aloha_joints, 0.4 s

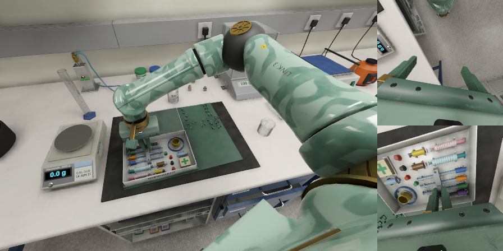R joints 107 20 -118 92 119 -77 107, 500 -92 53, 0 -1 -100, 29 96 -1, 8. L joints 147 86 -120 128 -122 128 -148, 342 382 237, 0 -1 -100, -57 82 0, 110. Torso joints 300. Base. Camera 148 -43 509, 57 -37 -73, -54 -84 0
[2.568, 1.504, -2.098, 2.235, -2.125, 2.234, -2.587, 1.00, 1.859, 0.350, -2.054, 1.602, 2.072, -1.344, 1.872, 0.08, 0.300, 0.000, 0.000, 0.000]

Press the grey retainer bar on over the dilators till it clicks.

[2.567, 1.503, -2.098, 2.234, -2.124, 2.233, -2.586, 1.00, 1.844, 0.348, -2.057, 1.595, 2.056, -1.334, 1.869, 0.00, 0.300, 0.000, 0.000, 0.000]
